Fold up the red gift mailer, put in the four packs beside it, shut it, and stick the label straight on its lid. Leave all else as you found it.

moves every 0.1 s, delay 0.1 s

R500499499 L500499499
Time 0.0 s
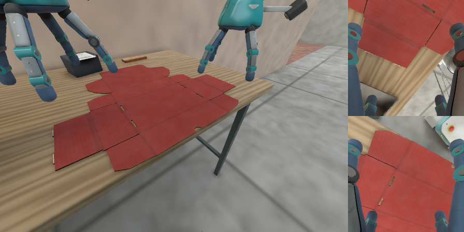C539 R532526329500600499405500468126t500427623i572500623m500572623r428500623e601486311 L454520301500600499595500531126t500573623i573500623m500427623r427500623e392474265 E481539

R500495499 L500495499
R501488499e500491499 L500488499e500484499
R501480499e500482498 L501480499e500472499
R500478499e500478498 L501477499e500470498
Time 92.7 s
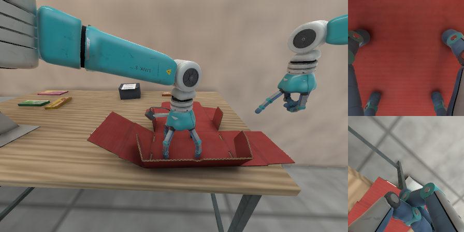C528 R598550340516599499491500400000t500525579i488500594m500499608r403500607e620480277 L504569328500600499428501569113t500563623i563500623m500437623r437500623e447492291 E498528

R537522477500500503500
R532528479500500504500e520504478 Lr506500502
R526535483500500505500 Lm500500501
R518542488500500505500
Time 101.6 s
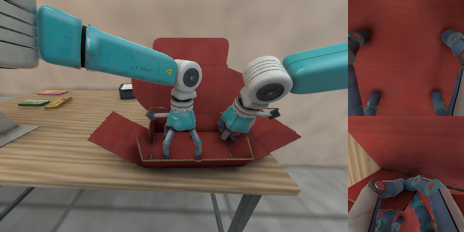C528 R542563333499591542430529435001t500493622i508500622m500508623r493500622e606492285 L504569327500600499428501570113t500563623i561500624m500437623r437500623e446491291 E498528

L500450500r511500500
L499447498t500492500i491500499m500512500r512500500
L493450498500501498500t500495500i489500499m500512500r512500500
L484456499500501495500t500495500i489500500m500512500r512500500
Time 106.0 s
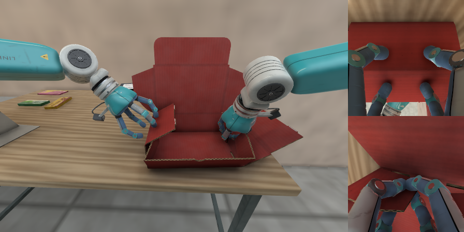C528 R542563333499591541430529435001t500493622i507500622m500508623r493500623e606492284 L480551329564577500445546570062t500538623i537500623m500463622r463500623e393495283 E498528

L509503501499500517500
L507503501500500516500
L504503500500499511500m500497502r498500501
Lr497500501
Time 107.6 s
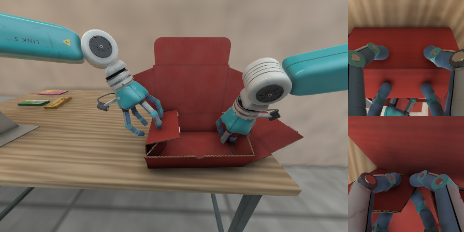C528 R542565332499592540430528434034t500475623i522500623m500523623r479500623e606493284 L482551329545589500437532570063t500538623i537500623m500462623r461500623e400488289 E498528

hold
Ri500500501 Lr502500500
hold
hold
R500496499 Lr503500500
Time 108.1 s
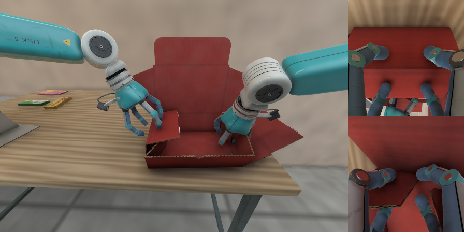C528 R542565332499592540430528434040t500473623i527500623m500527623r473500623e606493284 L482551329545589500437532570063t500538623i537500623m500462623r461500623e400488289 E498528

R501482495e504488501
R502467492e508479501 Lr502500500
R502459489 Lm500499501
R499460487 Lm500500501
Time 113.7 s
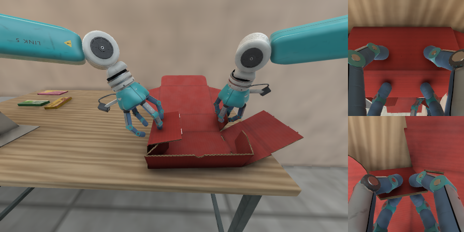C528 R543555346500595531430522432016t500486623i513500624m500515623r485500623e601487289 L482551329545589500436532570062t500538623i537500623m500462623r462500623e400489289 E498528

R500499500t500505500i494500500m500494500r506500500
Rt500505500i494500500m500494500r506500500
Rt500505500i494500500m500494500r506500500
Rt500503498i494500496m500494497r506500497 L498503500500500500500
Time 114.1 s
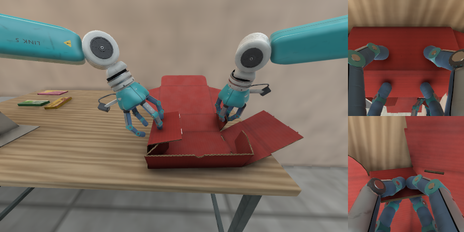C528 R543554346500595531430522432006t500491624i509500625m500511624r489500624e601487289 L482551329545589500436532570062t500538623i537500623m500462623r462500624e400489289 E498528

R500502500t500509494i485500490m500486491r514500491 L496503499500500494500r500500499
R500505500t500514490i478500484m500479485r521500485 L494502499500500487500
R499504499t500515490i477500484m500479485r522500485 L490499499500500484500
Rr520500486 L486496500501500484500
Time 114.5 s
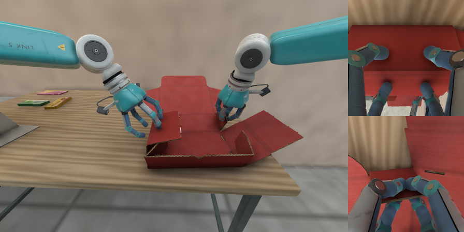C528 R543555347499595531430522432002t500493622i507500623m500508622r492500623e601488289 L482551329556583500441541570060t500538623i537500623m500464623r463500623e394494284 E498528

R501503499 L479492500501500486500
R501503498 L473491499501500489500m500502499
R500504493501500500500 L470494499501500493500
R499506487504500500500 L471499499m500496500r500500501
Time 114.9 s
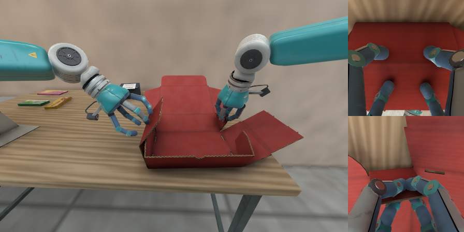C528 R543555346499595532430522432002t500493622i507500623m500508622r492500622e601488288 L473548329571571500450550570057t500538623i537500623m500468623r463500623e384498277 E498528

R500508484505500500500 L482501499m500495501
R500510483504500500500
R501512484504500500500
R501513485504500500500 L500499500
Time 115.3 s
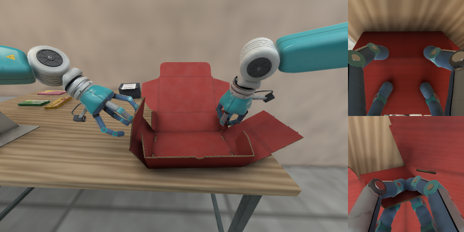C528 R542557340499592539430527434001t500493622i507500623m500508622r492500622e605490286 L466549329572570500450551570061t500538623i537500623m500463623r463500623e382498275 E498528

R501514486504500500500 Lm500499500
R501515486504500500500
R501516488504500500500
R501516490503500500500r519499488
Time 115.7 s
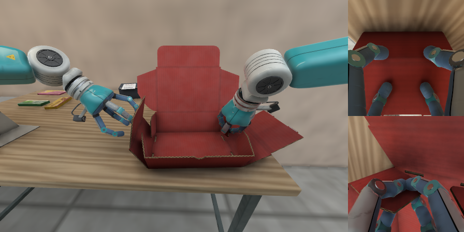C528 R542561335499589546430533437001t500493622i507500623m500508622r492500622e607494283 L466549329572570500450551570062t500538623i537500623m500463623r463500623e382498275 E498528

R501512493
hold
hold
R501507497500500500500
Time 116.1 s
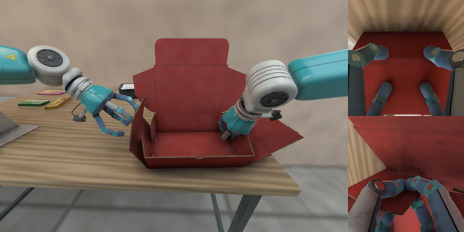C528 R542563334499588548430534437001t500493622i507500623m500508622r492500622e608495283 L466549329572570500450551570062t500538623i537500623m500462623r462500623e382498275 E498528

hold
hold
hold
Ri478499484m501480486
R501507497503500500500i478499484m501480486r518499489
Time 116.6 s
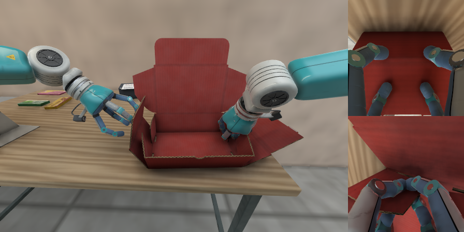C528 R542563334499588548430534437001t500493622i507500623m500508622r492500622e608495283 L466549329572570500450551570062t500538623i537500623m500462623r462500623e382498275 E498528

R501508496507500500500
R501511496510500500500i478500485r520500487
R501512495511500500500
R501514494509500500500
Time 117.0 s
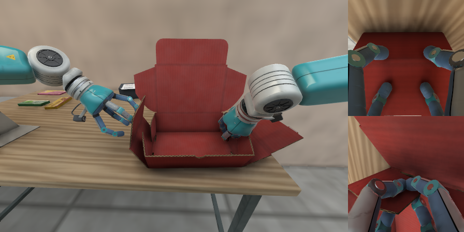C528 R543563335499582557430540441002t500493622i507500623m500508622r492500622e609497282 L466549329572570500450551570062t500538623i537500623m500462623r462500623e382498275 E498528

hold
R501516494
hold
Lr499500499
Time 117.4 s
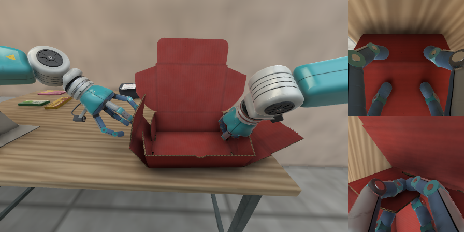C528 R542563334499582557430540441002t500493622i507500623m500508622r492500622e609497282 L466549329572570500450551570062t500538623i537500623m500462623r463500623e382498275 E498528

R502515495504500500500 L500491499500500504500
R502513495498501500500 L498478497499500512500
R502511496493501500500 L498469495499500517500
R502507497491500500500 L499467494500500518500
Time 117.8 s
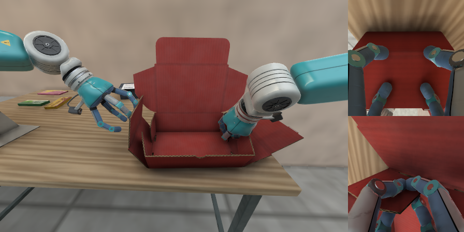C528 R542564334500587549430535438001t500493622i507500623m500508622r492500622e607495283 L465542328561579500443543570062t500538623i537500623m500462623r462500623e381489278 E498528

R502504498493500500500 L504470491499500518500r500500501
L512474487499500519500
L519478484499500519500
L523480481500500518500
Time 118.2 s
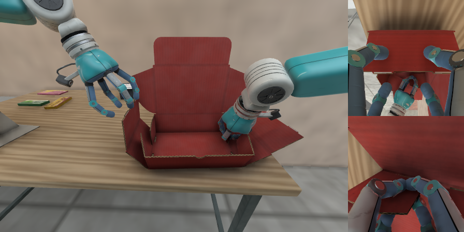C528 R543564333499590544430531436001t500493622i507500623m500508622r492500622e607494283 L469531323537593500434526570062t500538623i537500623m500462623r462500623e388475284 E498528

L527486480500500517500
L532494480499500515500
L538504479499500512500
L542514479499500510500
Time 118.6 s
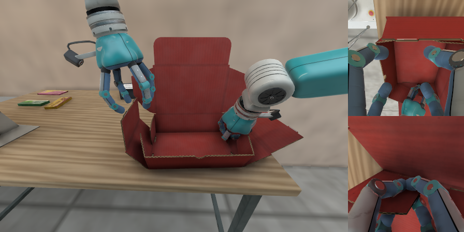C528 R543564333499590545430531436001t500493622i507500623m500508622r492500622e607494283 L481529314515599500429511570062t500538623i537500623m500462623r462500624e405468292 E498528

L544519479500500508500
L545520480500500507500
L543523480500500506500
L539528481500500506500
